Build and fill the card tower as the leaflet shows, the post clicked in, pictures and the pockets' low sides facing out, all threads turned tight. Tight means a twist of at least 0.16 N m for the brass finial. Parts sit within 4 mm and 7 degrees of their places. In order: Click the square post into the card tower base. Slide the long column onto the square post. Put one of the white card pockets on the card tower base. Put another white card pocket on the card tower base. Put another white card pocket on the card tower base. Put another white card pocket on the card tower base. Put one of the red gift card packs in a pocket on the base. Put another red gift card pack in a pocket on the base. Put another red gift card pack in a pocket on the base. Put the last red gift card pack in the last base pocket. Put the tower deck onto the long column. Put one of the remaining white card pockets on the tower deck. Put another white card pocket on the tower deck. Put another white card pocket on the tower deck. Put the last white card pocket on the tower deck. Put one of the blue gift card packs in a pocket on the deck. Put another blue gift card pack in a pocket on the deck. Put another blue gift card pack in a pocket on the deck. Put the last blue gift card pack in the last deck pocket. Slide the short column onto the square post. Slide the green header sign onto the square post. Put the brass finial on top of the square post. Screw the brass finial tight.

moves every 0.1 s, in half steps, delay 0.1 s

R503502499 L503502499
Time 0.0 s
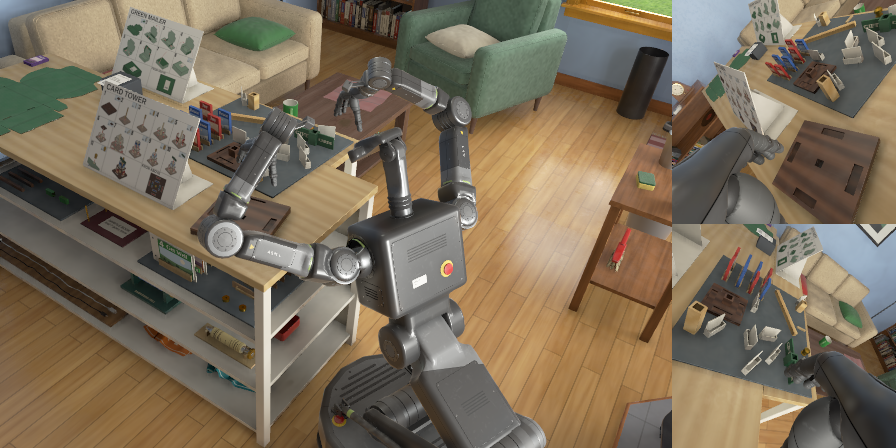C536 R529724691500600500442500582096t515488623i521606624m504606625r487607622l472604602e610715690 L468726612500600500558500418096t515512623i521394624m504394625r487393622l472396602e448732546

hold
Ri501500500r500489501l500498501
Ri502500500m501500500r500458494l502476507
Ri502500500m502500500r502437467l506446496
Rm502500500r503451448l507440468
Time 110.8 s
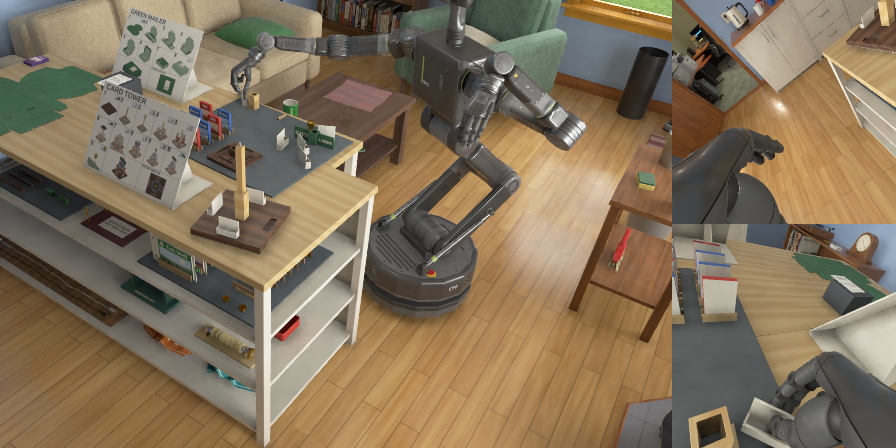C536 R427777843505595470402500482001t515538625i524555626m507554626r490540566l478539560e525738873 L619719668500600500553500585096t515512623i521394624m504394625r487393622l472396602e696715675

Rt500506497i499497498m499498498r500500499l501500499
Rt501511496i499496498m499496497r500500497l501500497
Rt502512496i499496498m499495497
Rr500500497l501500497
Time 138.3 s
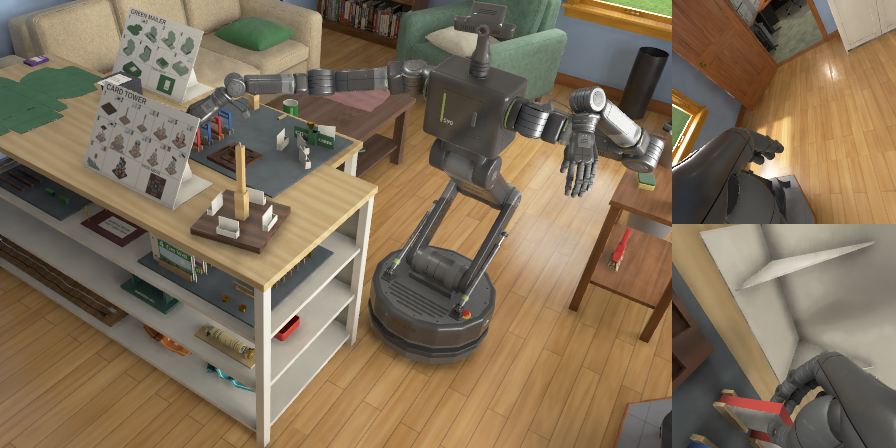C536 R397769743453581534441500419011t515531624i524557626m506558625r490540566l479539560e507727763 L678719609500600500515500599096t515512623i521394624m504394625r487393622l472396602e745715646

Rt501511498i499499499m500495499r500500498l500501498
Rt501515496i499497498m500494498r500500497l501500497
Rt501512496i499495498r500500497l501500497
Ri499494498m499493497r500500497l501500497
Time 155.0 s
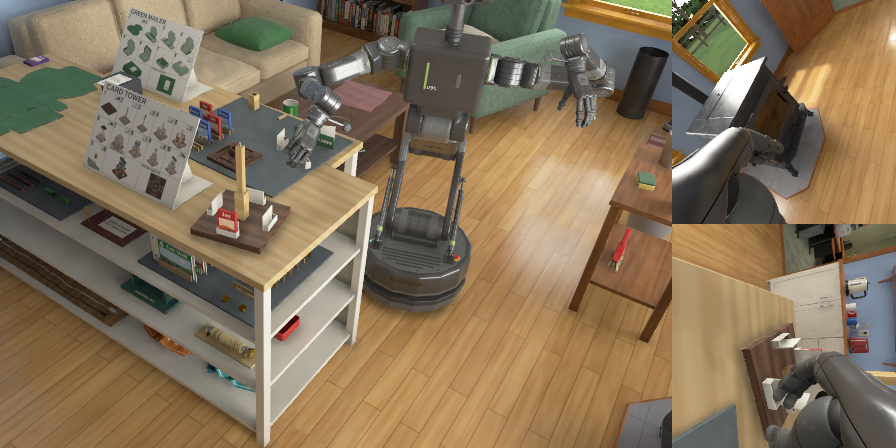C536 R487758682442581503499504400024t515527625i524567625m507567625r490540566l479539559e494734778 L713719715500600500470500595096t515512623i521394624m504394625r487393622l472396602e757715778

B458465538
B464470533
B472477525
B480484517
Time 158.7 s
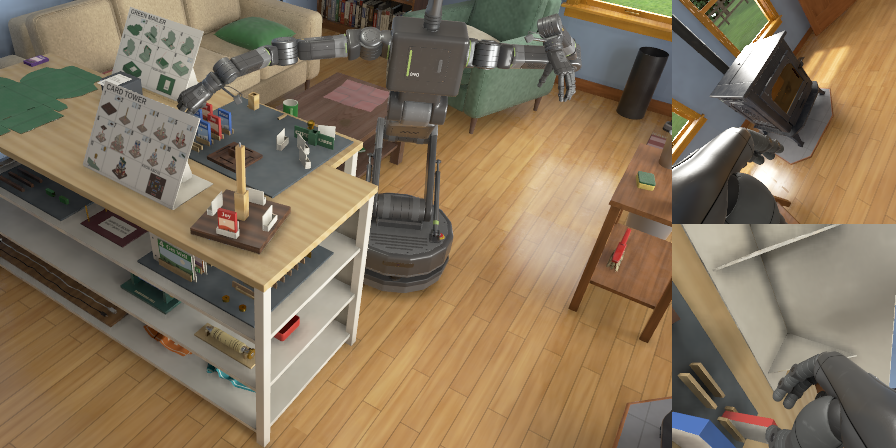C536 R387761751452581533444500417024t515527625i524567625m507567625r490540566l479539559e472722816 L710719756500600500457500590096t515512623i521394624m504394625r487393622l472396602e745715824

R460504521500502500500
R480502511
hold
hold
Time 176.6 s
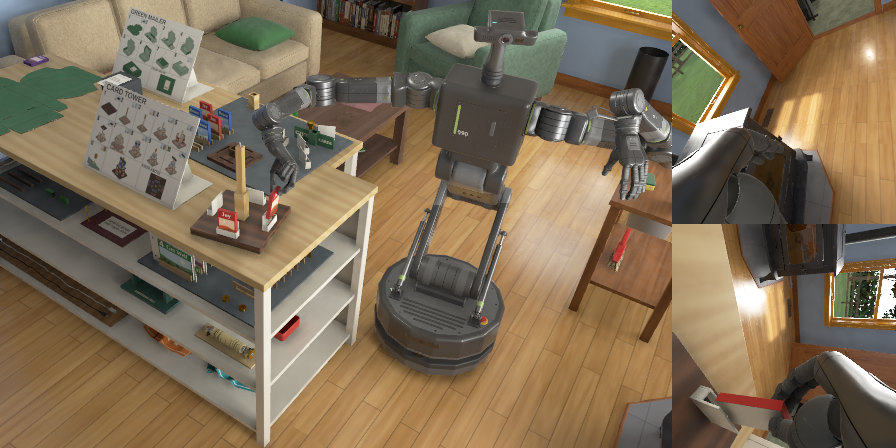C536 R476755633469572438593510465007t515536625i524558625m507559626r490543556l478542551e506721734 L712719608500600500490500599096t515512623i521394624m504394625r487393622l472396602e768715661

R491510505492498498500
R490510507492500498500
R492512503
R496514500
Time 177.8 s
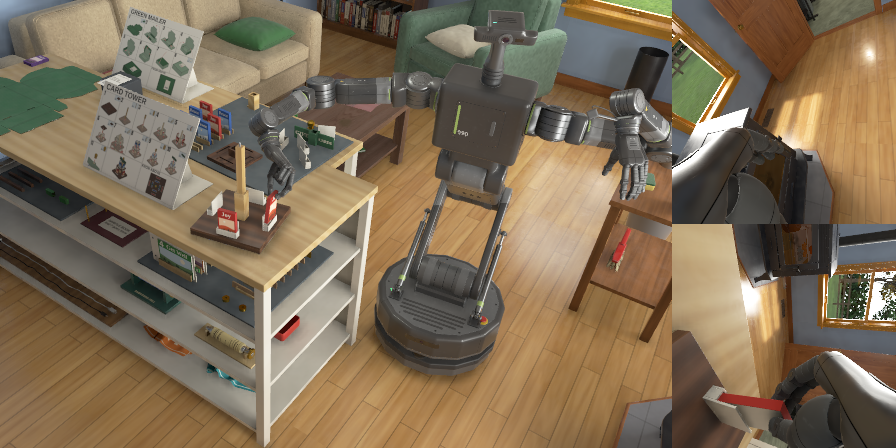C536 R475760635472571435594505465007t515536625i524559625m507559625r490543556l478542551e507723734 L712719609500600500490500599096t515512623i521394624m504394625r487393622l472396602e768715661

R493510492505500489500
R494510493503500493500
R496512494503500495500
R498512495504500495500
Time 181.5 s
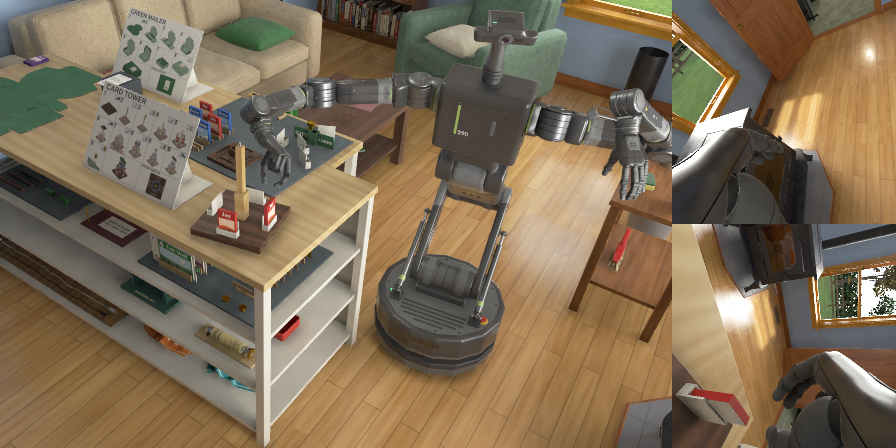C536 R473748632479577439594499466025t514527624i524567626m507566625r490540566l478539560e506719725 L712719608500600500490500599096t515512623i521394624m504394625r487393622l472396602e768715661

R501502503 B481487495
B470480491
R498500510498500499500 B460474489
B452469487
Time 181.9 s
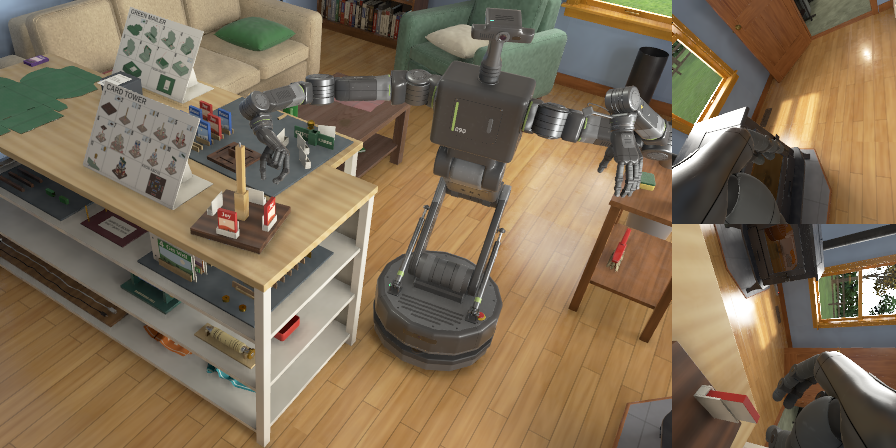C536 R470748642478577440593499464025t514527624i524567626m507566625r490540566l478539560e505719735 L709719615500600500491499600096t515512623i521394624m504394625r487393622l472396602e766715667

B448466486
B445465485
B444464485
B445465485
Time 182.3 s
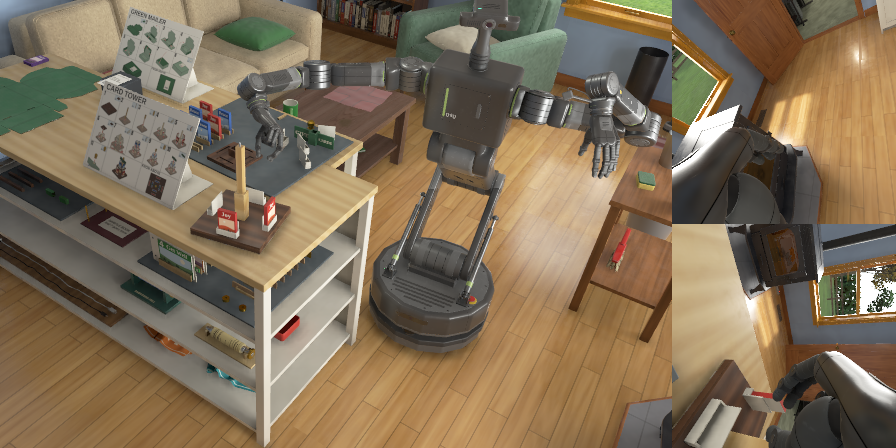C536 R464748675476577440592498461025t514527624i524567626m507566625r490540566l478539560e502719766 L701719638500600500495500600096t515512623i521394624m504394625r487393622l472396602e761715687

B449467486
B455471488
B463476490
B473482493
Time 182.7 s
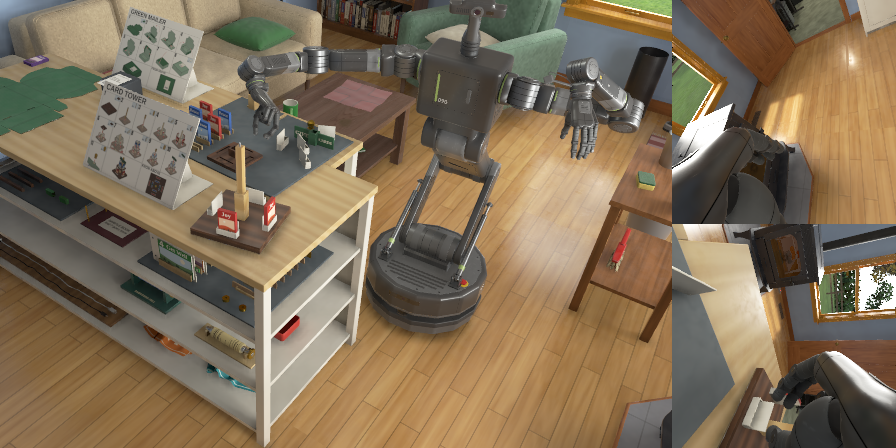C536 R459748708473576441590498457025t514527624i524567626m507566625r490540566l478539560e501720796 L695718661500600500499500600096t515512623i521394624m504394625r487393622l472396602e756715708

B484489496
B493494497
B494491493
B489480486
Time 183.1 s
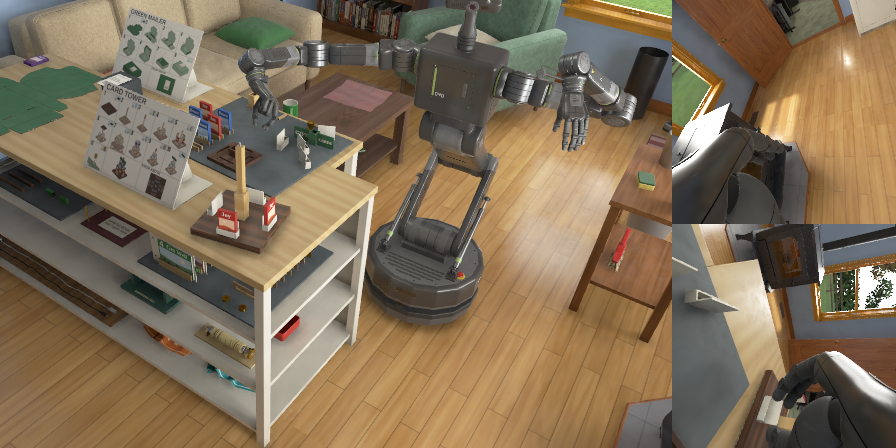C536 R457748720473576441590498456025t514527624i524567626m507566625r490540566l478539560e501720808 L692718670500600500500500600096t515512623i521394624m504394625r487393622l472396602e754715716

B480466477
B473456470
R496504509 B468449465
B468448464
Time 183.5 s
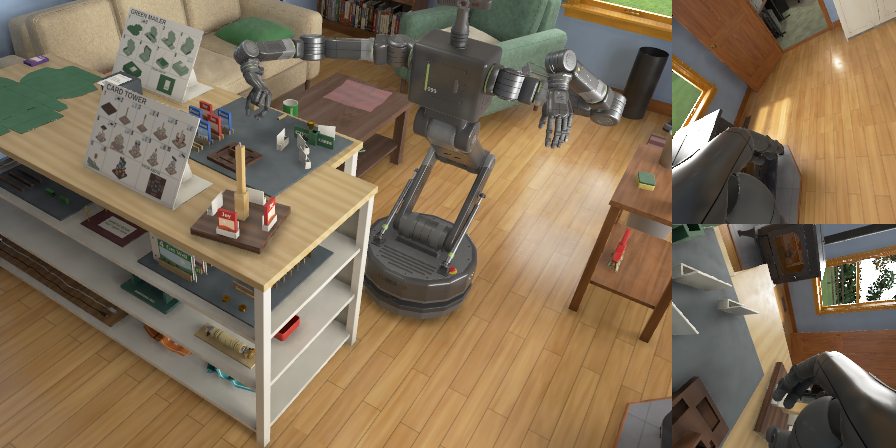C536 R447748742469577444587499450025t514527624i524567626m507566625r490540566l478539560e496719828 L679719678500600500506500600096t515512623i521394624m504394625r487393622l472396602e743715721

B470451466
B474459471
B480468478
B489481487
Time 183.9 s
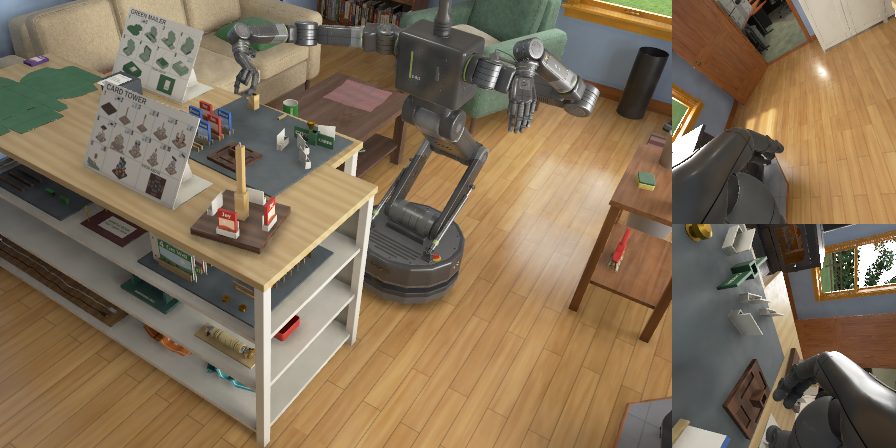C536 R433748783464576447582498442025t514527624i524567626m507566625r490540566l478539560e490720863 L657718697500600500516500599096t515512623i521394624m504394625r487393622l472396602e726715732

hold
hold
hold
hold
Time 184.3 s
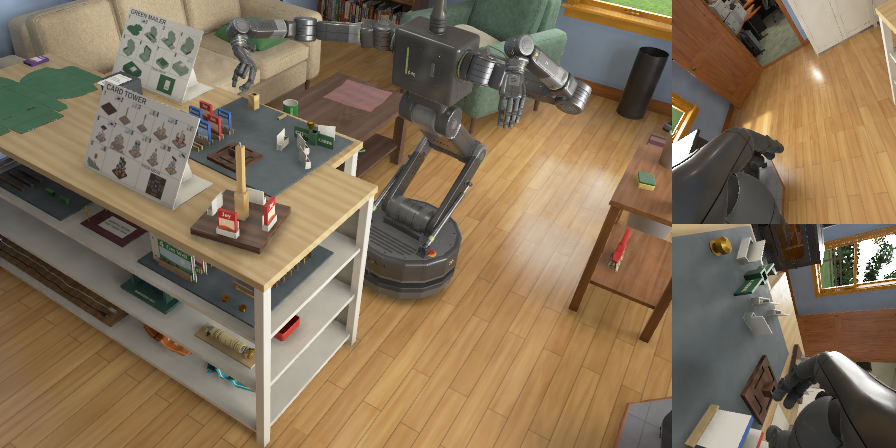C536 R431748792463576447580498440025t514527624i524567626m507566625r490540566l478539560e489720872 L653719701500600500518500598096t515512623i521394624m504394625r487393622l472396602e722715735

hold
hold
hold
hold
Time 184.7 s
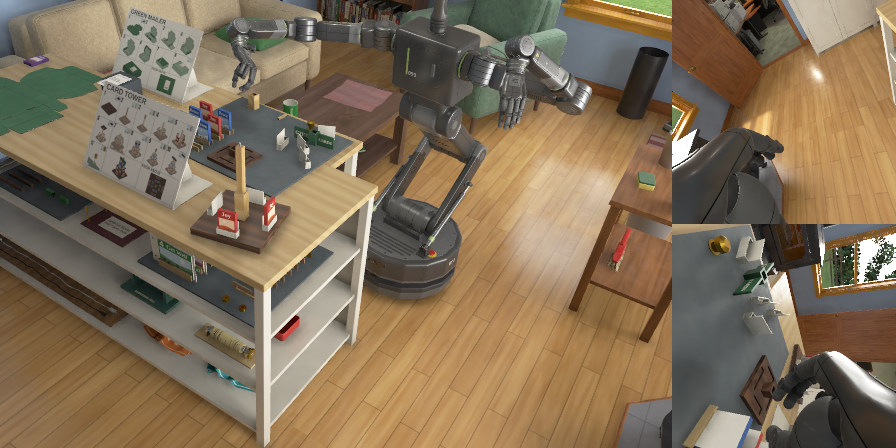C536 R431748792463576448580498440025t514527624i524567626m507566625r490540566l478539560e489720871 L653719701500600500518500598096t515512623i521394624m504394625r487393622l472396602e722715735

R498504499500506500500
R494506499500512500500
R487508499500522500500
R484508497501528498500
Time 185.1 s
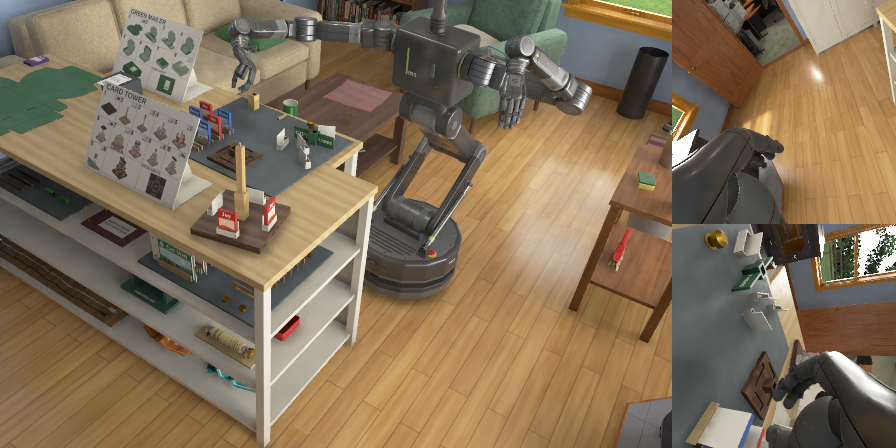C536 R430749792460577450577498436025t514527624i524567626m507566625r490540566l478539560e489720872 L653719701500600500518500598096t515512623i521394624m504394625r487393622l472396602e722715735

R482510496501534498500
R480512495503538499500
R478514496503540499500
R477514494503540499500
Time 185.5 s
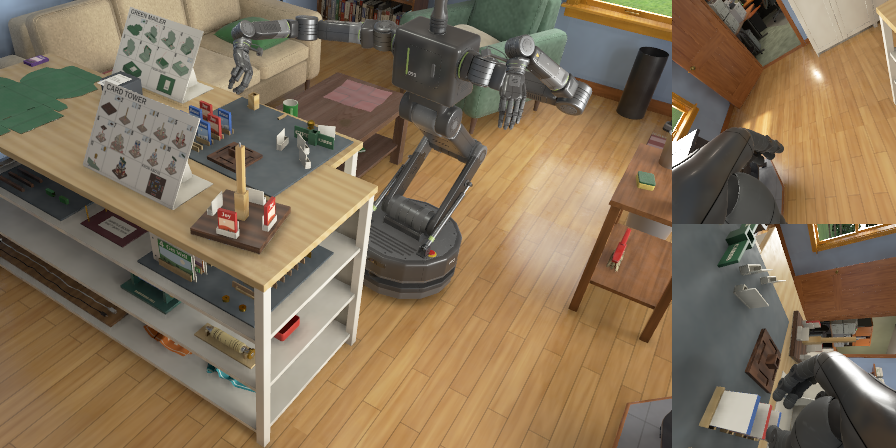C536 R425750791450578462560499420025t514527624i524567626m507566625r490540566l478539560e490720876 L653719701500600500518500598096t515512623i521394624m504394625r487393622l472396602e722715735

R476514495500540500500
R477514494500540500500
R478512496501540498500
R477512494501540498500
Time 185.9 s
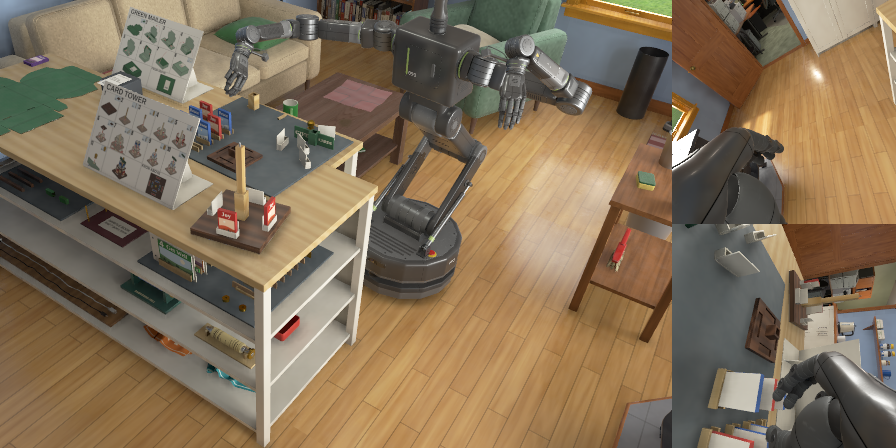C536 R420753791442578477536499407025t514527624i524567626m507566625r490540566l478539560e491720878 L653719701500600500518500598096t515512623i521394624m504394625r487393622l472396602e722715735

R477512494501540498500e497488492
R477514494500540500500
R476512495500540500500
R476514495501540498500
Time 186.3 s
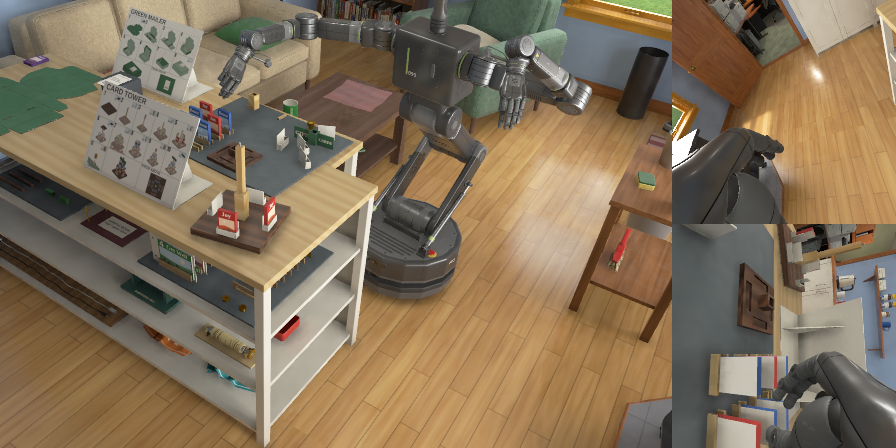C536 R415755791439579494509499400025t514527624i524567626m507566625r490540566l478539560e490718876 L653719701500600500518500598096t515512623i521394624m504394625r487393622l472396602e722715735

R477512494501540498500
R475514493501540498500
R474514495501540498500
R474512495499540497500
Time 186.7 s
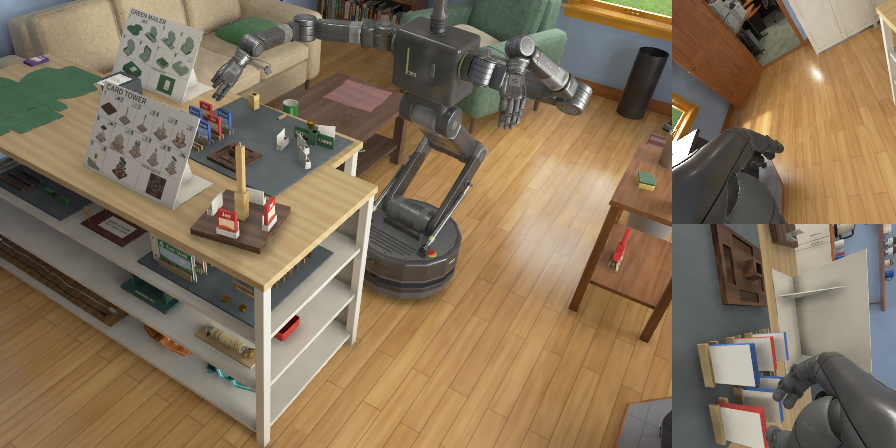C536 R410758790441580511482500402025t514527624i524567626m507566625r490540566l478539560e489718871 L653719701500600500518500598096t515512623i521394624m504394625r487393622l472396602e722715735

R474512495498540499500
R474512495498540499500
R476512495500536500500
R479510497500532500500
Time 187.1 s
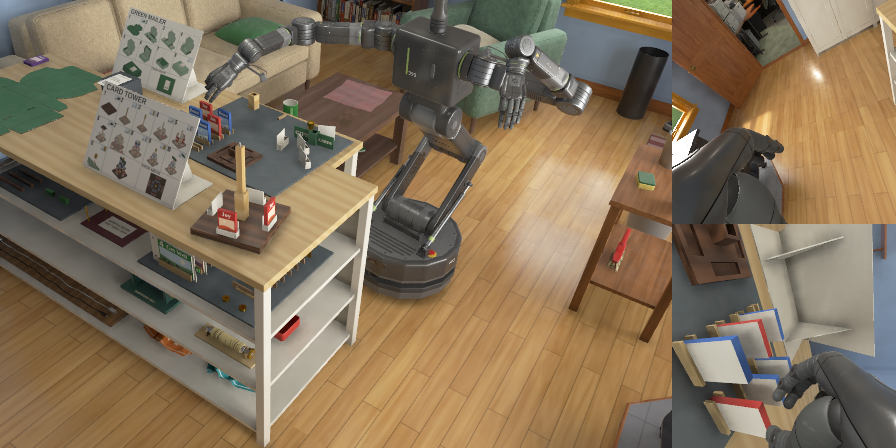C536 R405760790447581526456499410025t514527624i524567626m507566625r490540566l478539560e488719862 L653719701500600500518500598096t515512623i521394624m504394625r487393622l472396602e722715735

R483508499500524500500
R489506499500518500500
hold
R498502499
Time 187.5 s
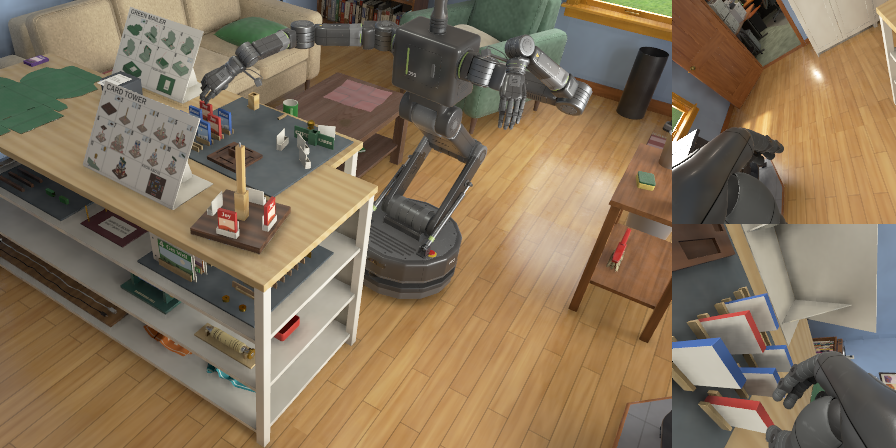C536 R403761790452581534442500418025t514527624i524567626m507566625r490540566l478539560e487719855 L653719701500600500518500598096t515512623i521394624m504394625r487393622l472396602e722715735

R500502500500500500500
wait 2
R499512502
R499522502
R500534500501502498500e501504494
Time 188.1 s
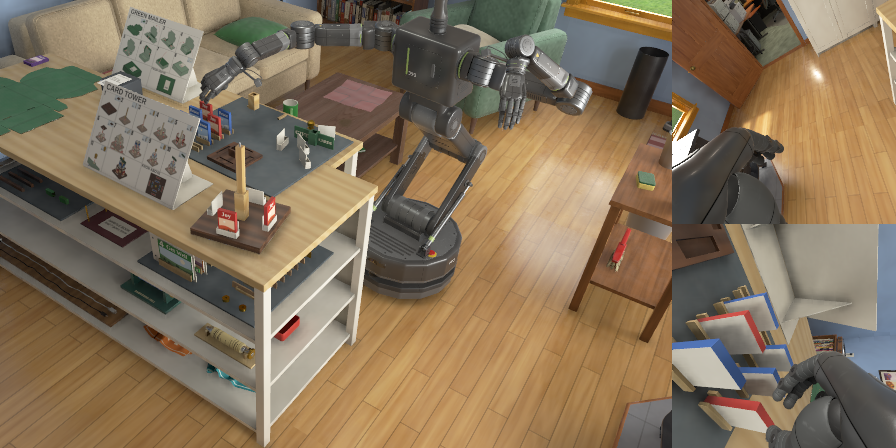C536 R403761789452581534442500418025t514527624i524567626m507566625r490540566l478539560e487719854 L653719701500600500518500598096t515512623i521394624m504394625r487393622l472396602e722715735

R500538500
R500534500
R501526503
R500514500
